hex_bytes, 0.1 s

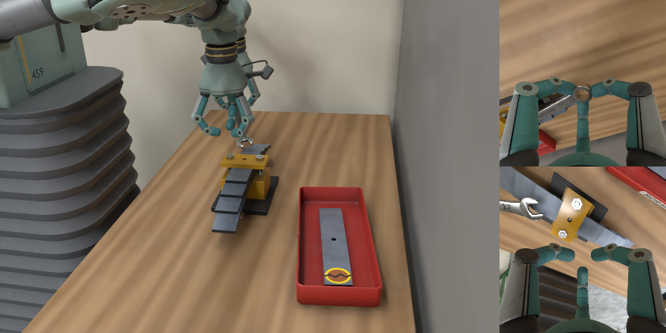R -61 362 901, 0 100 1, -21 1 -98, 27, tips 0 -21 133, 19 11 133, -19 10 133. L -48 403 1184, 1 100 9, 3 -9 100, 20, tips 0 19 129, 19 -10 132, -12 -6 130. Base. Camera 1368, -2 44 90, 100 4 0

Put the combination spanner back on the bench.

800800800800800800CEB80080080080080080080080080081B82C80B80481678FF79800800800800800800800800800800800800
